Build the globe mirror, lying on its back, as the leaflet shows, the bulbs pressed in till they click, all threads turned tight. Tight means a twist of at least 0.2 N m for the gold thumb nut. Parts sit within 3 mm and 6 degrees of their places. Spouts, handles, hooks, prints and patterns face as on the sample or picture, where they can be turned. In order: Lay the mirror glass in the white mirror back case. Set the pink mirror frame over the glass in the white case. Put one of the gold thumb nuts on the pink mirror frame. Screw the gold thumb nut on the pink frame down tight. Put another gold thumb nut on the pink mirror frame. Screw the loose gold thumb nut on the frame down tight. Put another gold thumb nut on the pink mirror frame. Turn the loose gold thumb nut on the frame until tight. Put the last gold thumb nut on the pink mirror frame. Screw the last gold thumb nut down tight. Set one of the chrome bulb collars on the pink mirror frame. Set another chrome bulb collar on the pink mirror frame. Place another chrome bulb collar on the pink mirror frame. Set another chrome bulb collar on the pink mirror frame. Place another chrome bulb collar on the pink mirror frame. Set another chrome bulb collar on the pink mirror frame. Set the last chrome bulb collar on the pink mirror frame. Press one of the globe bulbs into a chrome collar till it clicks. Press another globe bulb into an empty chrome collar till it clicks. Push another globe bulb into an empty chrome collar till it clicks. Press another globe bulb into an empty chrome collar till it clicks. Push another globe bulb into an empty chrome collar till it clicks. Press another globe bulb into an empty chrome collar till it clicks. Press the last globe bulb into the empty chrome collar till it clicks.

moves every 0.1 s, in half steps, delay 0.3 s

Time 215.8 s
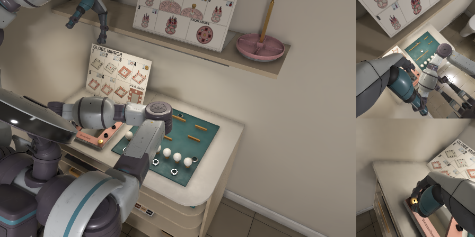C545 R365742474499600499490501600011t518542652i535577654m509571653e485683436 L419605470472574439445435447119t521514652i530370654m506370654e324605463

hold
hold
Rt516528489
Rt513521492i496484494m499494497
R500498498500500500500t504507498i498495498m500498499
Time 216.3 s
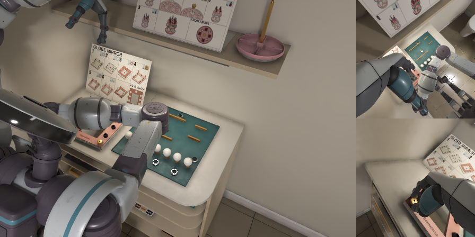C545 R365742474500600500500500600011t518543652i535577655m509571653e481685437 L419605470472574439445435447119t521514652i530370654m506370654e324605463

Rt500499500i501500500m500501500
R500500498500502500500i500501500
R500498498t501499500
R500492500m500501500
R500482500t501497500i500502500m500503500
R500468500t502494500i499505499m500508500
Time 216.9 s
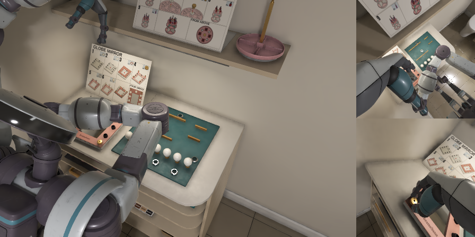C545 R365742474500600500500500600014t517541652i536579655m509572653e481685437 L419605470472574439445435447119t521514652i530370654m506370654e324605463

R500460500t502494501i499504500
R500462500t502496501i499501500m500505501
R500468500t502499501i499498500m500502501
R500480500
hold
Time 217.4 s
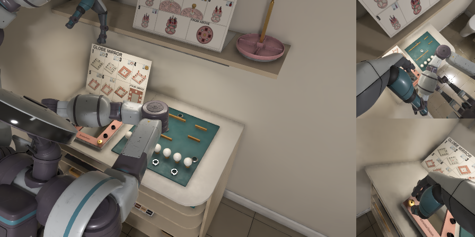C545 R365735474500600500500500600026t519535652i535584654m509579653e481682438 L419605470472574439445435447119t521514652i530370654m506370654e324605463

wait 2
Rt500499500i500502501
Rt500489502i498514503m499490493
Rt500472502i494531502m498475471
Rt501460499i491539498m499474451
Rt501464496i492532495m500486456
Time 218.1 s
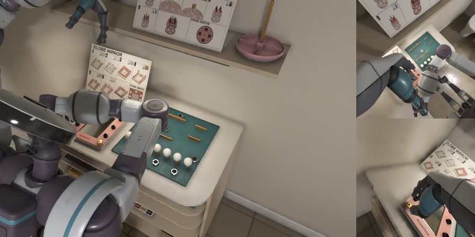C545 R365731474500600500500500600027t521534653i534582655m509581654e480680438 L419605470472574439445435447119t521514652i530370654m506370654e324605463

Ri494517496m501499472
Rm501501487
hold
Rt500499500
Rm500500499
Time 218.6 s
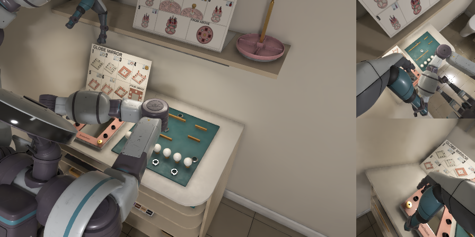C545 R365731474500600500501500600082t522489652i524629653m508554599e480680438 L419605470472574439445435447119t521514652i530370654m506370654e324605463

hold
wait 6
R513500495500492500500t500508502i500498501
R527502491500482500500t500511502i499495502
R544502487500478500500t500513501i499492502e561498480
R557504481500480500500t499512500i499490501e576494474
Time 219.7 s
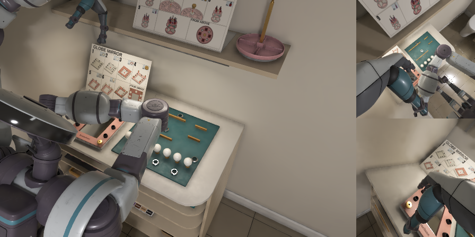C545 R365731473500600500500500600085t522487652i522630653m508555593e480680438 L419605470472574439445435447119t521514652i530370654m506370654e324605463

R572506475500480500500t500510500i500491500e590500464
R583510470498478500500t500510500i500493499e606502454
R593510468498478500500t500509498i500493499e612500444
R598510464498480500500t500510493i500491500e611504434
R598510464498480500500t502511485i500490496e611504426
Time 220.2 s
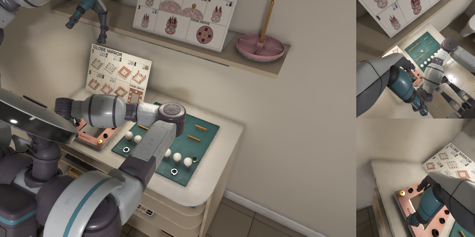C545 R380732468500600500480500598059t522505653i521615655m508555593e498680432 L419605470472574439445435447119t521514652i530370654m506370654e324605463

R598512464498478500500t502510482i501490490e607500419
R599514466498478500500t501504489i502490485e603498411
R599512466500480500500t501504494i503491485e597498405
R599512466500480500500t501504498i501497498e593494397
R597514467498478499500t501511497i500496504m500500497e583490398
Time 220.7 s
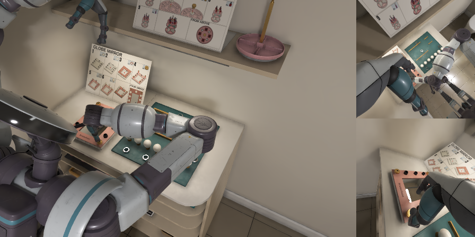C545 R406735459500600500461500592033t524523636i522598647m508555593e528680413 L419605470472574439445435447119t521514652i530370654m506370654e324605463

R591514468498478499500t500500499i501499497m500500499e575490398
R583516470498480500500t500498500i501499493m500500501e560490404
R570516476498480500500
R555516482498480500500t500502500i499500500m500500501
R536518489498482500500t499500500i500498500
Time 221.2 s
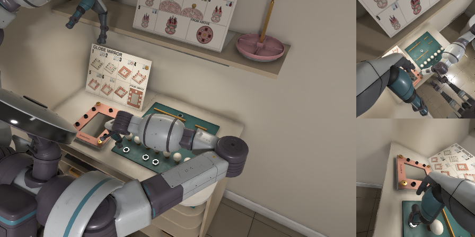C545 R432738450500600501443500583023t525529633i525590638m508554592e552679386 L419605470472574439445435447119t521514652i530370654m506370654e324605463

R521518495500486500500
R508512498500492498500t500499500
hold
hold
hold
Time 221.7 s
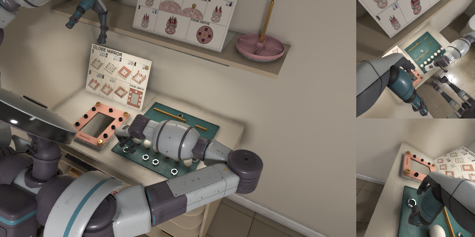C545 R443743446500600501431499573024t524527633i525590635m508554593e560678370 L419605470472574439445435447119t521514652i530370654m506370654e324605463

R501508504
R500516506
R497522505
R497526505499500502500
R499524502
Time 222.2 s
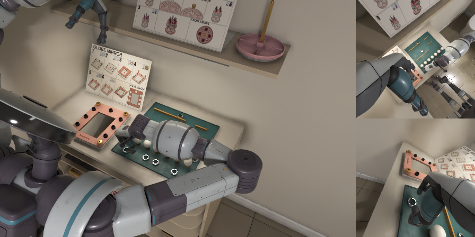C545 R443744446500600500431500572025t524527633i525589635m508554593e560678370 L419605470472574439445435447119t521514652i530370654m506370654e324605463

R500518500500500500500t500501500i500498500e499504502
R500510500t500505500i501495500
R500506500t500508500i501492500
Rt500510500i501490500
R500502500t500508500i500495500
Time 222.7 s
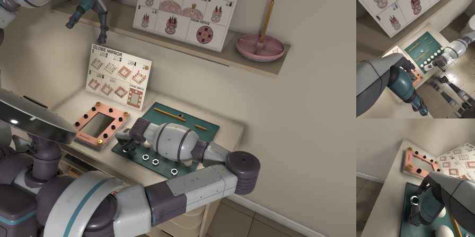C545 R443750447500600500431500572023t524528633i525588635m508554593e559681371 L419605470472574439445435447119t521514652i530370654m506370654e324605463

Rt500498500i500499500
Rt501497498i501498498m500500498
Rt501499498i501496498m500499496
Rt501503499i501494499
Rt500504499i500495499m500500496
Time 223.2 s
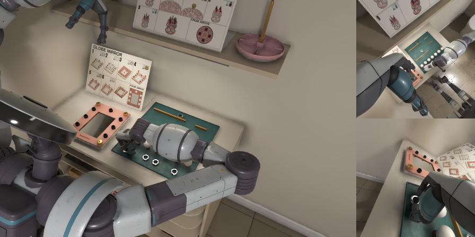C545 R443750447500600500431500572014t524533634i526582636m508554593e559682371 L419605470472574439445435447119t521514652i530370654m506370654e324605463

Rt500505498i501494498m500500496
R500500500m500500496
R500492500t500504498m500500496
R498482500m500500496
R495468505
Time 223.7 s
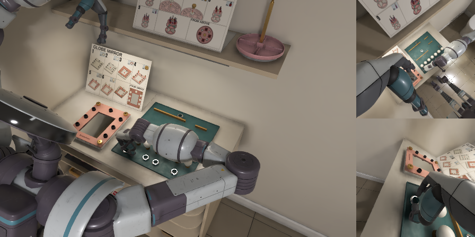C545 R443750447500600500431500572014t525533634i526580635m508554587e559682371 L419605470472574439445435447119t521514652i530370654m506370654e324605463

R489460513m500500496
R472462534
R453472558e461482574
R439480578m500502499e451486589
R433486585e440492594
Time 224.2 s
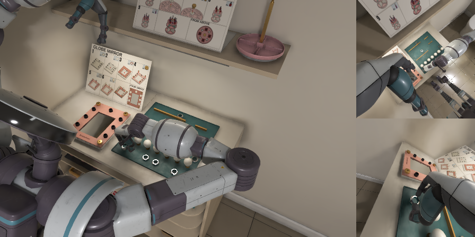C545 R441743449500600500431500572014t525533634i526580635m508554581e559679373 L419605470472574439445435447119t521514652i530370654m506370654e324605463

R429488586e437496591
R429488586e430496588
R429490586e426498583
R429492586e428502574
R430494588e423502571
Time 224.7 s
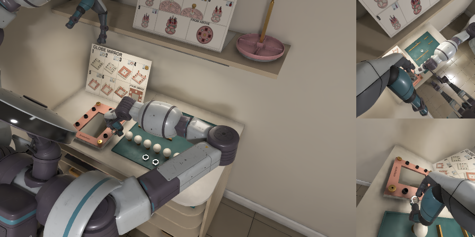C545 R426739468500600499431501572015t525533634i526580635m508556579e545676396 L419605470472574439445435447119t521514652i530370654m506370654e324605463

R430494588e419500569
R430494588e419500562
R431496586e417504556
R434502581e420506550
R439504576e419508546
